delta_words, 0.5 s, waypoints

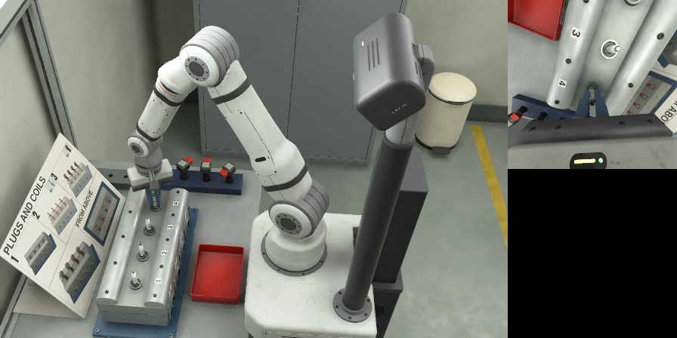R -249 1192 1048, 0 100 0, -92 0 -38, 9. Base. Camera 1341, 2 71 70, 100 -2 0

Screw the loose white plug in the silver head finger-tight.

R up 6 near 1 cw 66 close 9 B500500500
